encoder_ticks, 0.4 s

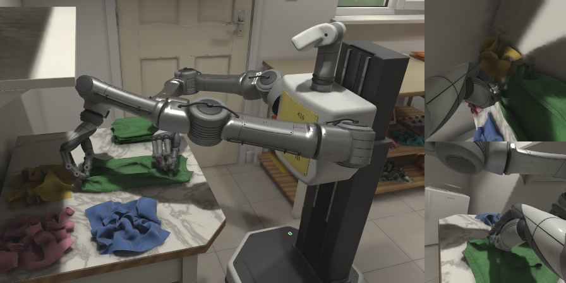R joints 56 62 -53 118 -103 24 -151, 526 -13 841, 6 63 -77, 66 55 50, 0, tips 18 47 133, 25 62 136, 6 60 135, -11 55 131. L joints 100 3 -58 21 -138 92 -159, 774 -31 841, -18 52 -83, -98 -2 20, 0, tips 18 -48 133, 25 -61 136, 6 -55 133, -11 -53 132. Torso joints 483. Base. Camera 730 913 1457, -29 -82 -49, -95 31 5
2691,2758,1449,3393,879,2318,332,0,18,47,133,25,62,136,6,60,135,-11,55,131,3186,2082,1387,2286,477,3091,243,0,18,-48,133,25,-61,136,6,-55,133,-11,-53,132,483,0,0,2048

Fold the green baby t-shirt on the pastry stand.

2663,2774,1460,3399,882,2292,348,0,19,61,127,23,50,131,7,55,133,-11,56,131,3199,2001,1633,2170,198,3072,181,0,19,-63,127,22,-46,130,6,-54,133,-11,-53,132,477,0,0,2048
